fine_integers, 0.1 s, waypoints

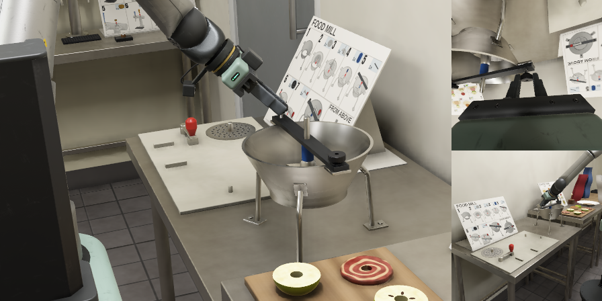R 305 -477 1003, -19 -68 -71, 96 -27 0, 25. Base. Camera -955 -29 1434, 90 -24 -36, -29 -96 -7
30516,-47684,100300,20262,15329,-8422,2496,0,0,0

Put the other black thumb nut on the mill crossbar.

30518,-47636,99647,20312,15386,-8370,0,-52,0,0
